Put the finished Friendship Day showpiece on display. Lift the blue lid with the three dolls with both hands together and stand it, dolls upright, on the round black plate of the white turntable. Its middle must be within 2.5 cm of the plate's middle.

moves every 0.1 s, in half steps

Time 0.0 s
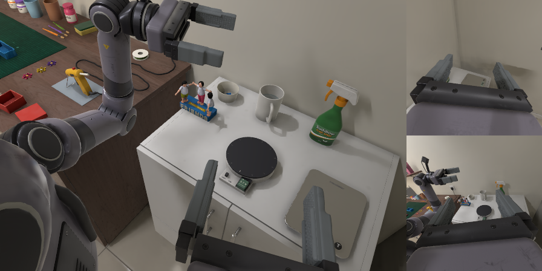C547 R518556289523509597597505476094e525606193 L512557361597507476475514404094e446624379

L500500500500500500495
L497506507500496503500
L494514519496490508487
L490522534494482512500
L486530546492474516491
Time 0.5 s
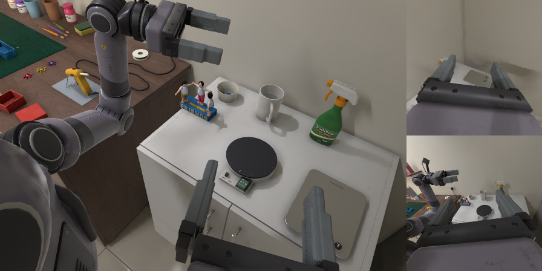C547 R518556289523509597597505476094e525606193 L511560367598512485484510402072e444624379

L486536552488472518500
L484538553488470518492
L484538553490470520500
L484536553490470520491
L482538554490470520500
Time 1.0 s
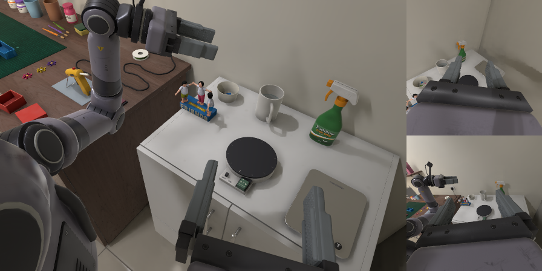C547 R518556289523509597597505476094e525606193 L507570381595529509510499400055e438624380

L482538554490470520492
L481538553490470520500
L481538553490470520491e467488509
L480538551490470520500e458486510
L480536551488470518492e463482509
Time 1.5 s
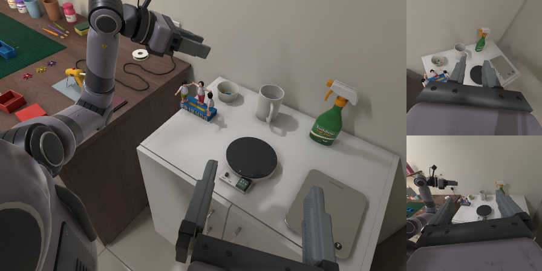C547 R518556289523509597597505476094e525606193 L501581395583547530537494407030e430622382

L480536551488470518500e471484508
L478538552490470520491e474482509
L478538552490472520500e471480508
L479538549490472520492e467472509
L479536549490470520500e468470510
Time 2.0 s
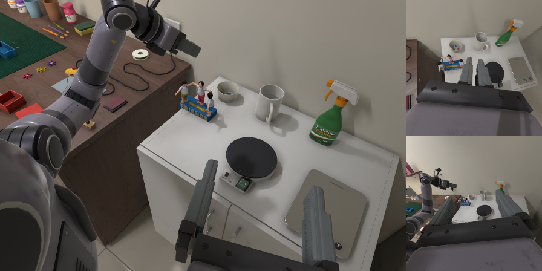C547 R518556289523509597597505476094e525606193 L496591408563564544561494421013e423617384

L479536549490470520494
L477536551490470520500
L476536549490470520495
L480532541490474517500
L483526532492480513500e487476506
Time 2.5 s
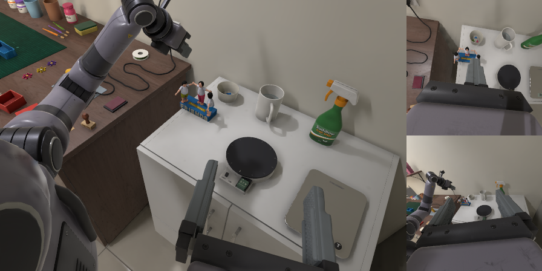C547 R518556289523509597597505476094e525606193 L490600420539577550580499439000e420610386

L490516520496486508500e486478505
L496506508e494490502
Le497498500
hold
hold
L500500500
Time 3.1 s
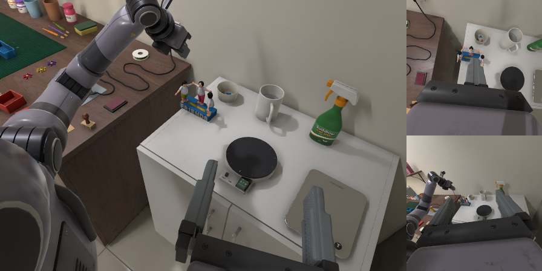C547 R518556289523509597597505476094e525606193 L489601422535579551582500443000e418607387

R500504500 L500504500
R500514500e500514500 L500514500e500514500
R500528500e501530502 L500528500e501528502
R500542500e501542502 L500542500e501542502
R500550500e499550498 L500550500e499550498
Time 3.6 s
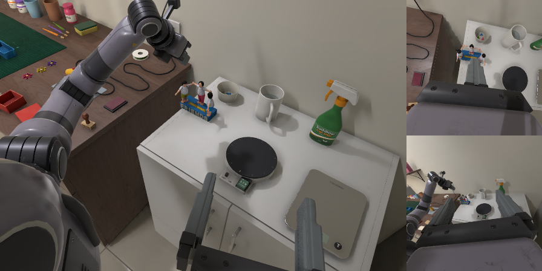C547 R517563289523509597597505476094e524612193 L489608422535579551582500443000e418613387

R500554500e498552497 L500554500e498552497
R500552500e498550497 L500552500e499550498
R500546500e500546500 L500546500e500546500
R500544500e500544500 L500544500e500544500
R500542500e500542500 L500542500e500542500
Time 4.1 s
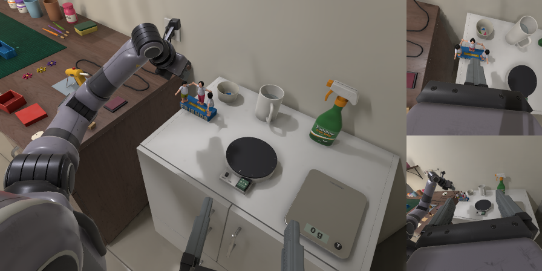C547 R517577289523509597597505476094e524624192 L489622422535579551582500443000e418626386

R501540502e500540500 L500540500e500540500
R500538500e501538502 L500536500e501538502
R500542500e501542502 L500542500e501542502
R500544500e501544502 L500544500e501544502
R500538500e502538503 L500538500e501540502
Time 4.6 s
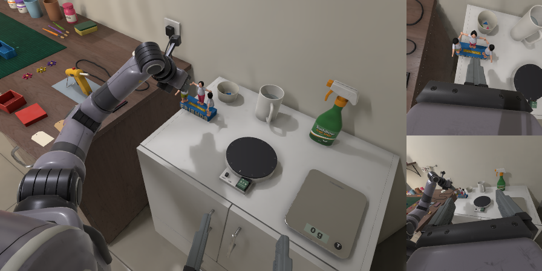C547 R518588289524509597597505476094e524636193 L489633422535579551582500443000e418637387

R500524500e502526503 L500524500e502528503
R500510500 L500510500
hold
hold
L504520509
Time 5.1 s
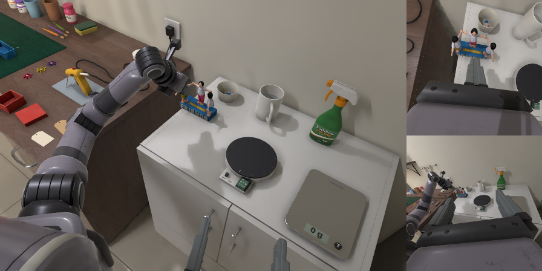C547 R518589289523509597597505476094e525639193 L489635422535579551582500443000e418640387

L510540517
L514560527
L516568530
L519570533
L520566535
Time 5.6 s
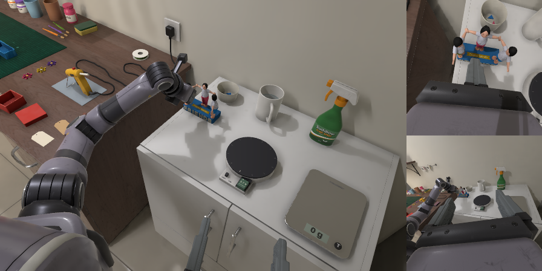C547 R518590289523509597597505476094e525639193 L493651430535579551582500443000e417646385

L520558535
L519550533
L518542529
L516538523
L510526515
